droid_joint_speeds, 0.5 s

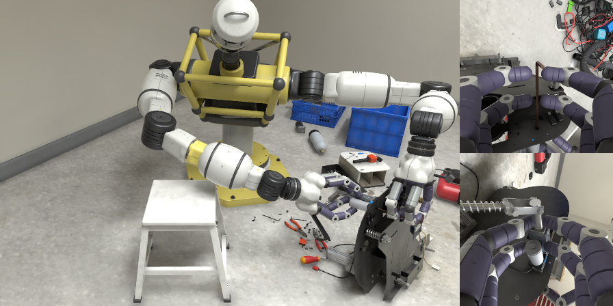R joints 113 -13 -106 69 -7 29 75, 600 532 347, -36 88 -29, -34 17 93, 12, tips 29 -15 234, 29 23 235, -29 28 234, -29 -31 234. L joints 152 88 -117 111 -92 78 -12, 743 702 376, 33 -4 -94, 76 -58 29, 15, tips 29 20 211, 29 -20 211, -29 -20 210, -29 20 210. Torso joints 12. Camera 1892 290 1221, -86 -15 -49, -18 98 2

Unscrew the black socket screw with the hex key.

[-0.01, 0.00, 0.00, 0.00, 0.00, 0.00, 0.00, 1.00, 0.000, 0.000, 0.000, 0.000, 0.000, 0.000, 0.000, 0.000, 0.000, 0.000, 0.000, 0.000, -0.20, 0.60, 0.00, 0.09, 0.56, -1.08, -0.88, 0.93, 0.000, 0.000, 0.000, 0.000, 0.000, 0.000, 0.000, 0.000, 0.000, 0.000, 0.000, 0.000, 0.003]
